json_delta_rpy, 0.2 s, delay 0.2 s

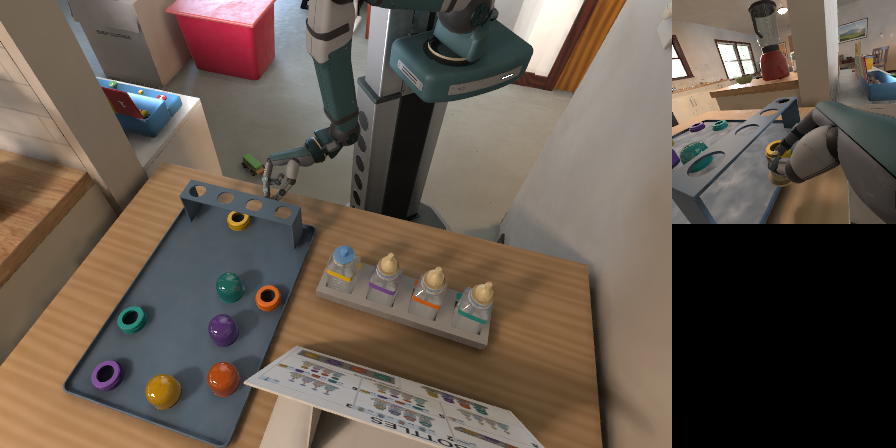R 136 -503 73, 57 -61 -56, -63 -75 17, 0, tips 15 35 124, 16 55 125, 7 43 67. Base. Camera 773 -640 812, -54 26 -80, 42 91 2

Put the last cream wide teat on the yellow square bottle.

{"arm": {"position": {"x": 4.4, "y": 0.9, "z": 41.9}, "rotation": {"roll": 0.0, "pitch": 0.0, "yaw": 0.4}, "middle": {"middle_x": 0.0, "middle_y": 0.1, "middle_z": -1.3}}}
